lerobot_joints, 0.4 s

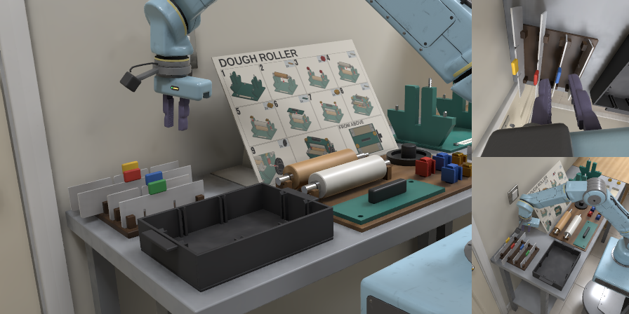R joints -25 38 -6 80 -13 64 71, 624 225 1026, 12 5 -99, -93 -35 -13, 22. Torso joints 526. Camera -269 733 1231, 78 -57 -27, -60 -80 -6
{"j1.pos": -25.5, "j2.pos": 37.7, "j3.pos": -6.2, "j4.pos": 80.4, "j5.pos": -12.5, "j6.pos": 64.1, "j7.pos": 70.5, "grip.pos": 30, "t1.pos": 525.6}

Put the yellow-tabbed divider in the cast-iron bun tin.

{"j1.pos": -29.9, "j2.pos": 54.5, "j3.pos": -13.3, "j4.pos": 57.1, "j5.pos": -11.3, "j6.pos": 70.4, "j7.pos": 90.1, "grip.pos": 30, "t1.pos": 525.7}
